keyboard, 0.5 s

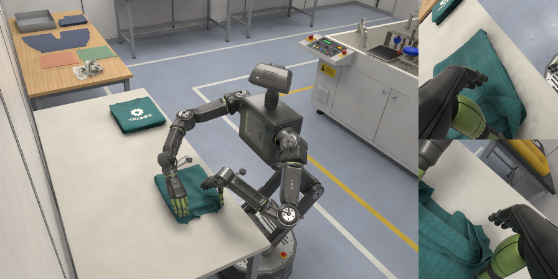R -105 1211 1179, 1 100 -3, 46 -3 -89, 96, tips 15 -13 123, 21 106 124, 4 106 125, -13 106 122, -28 102 104. L 53 1211 1250, 0 100 -2, 47 -2 -88, 96, tips 15 12 123, 21 -106 124, 4 -106 126, -12 -107 122, -28 -105 102. Base. Camera 1274, 1 58 81, 100 -2 0

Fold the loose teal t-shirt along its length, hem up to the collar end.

R> f17 L> f16
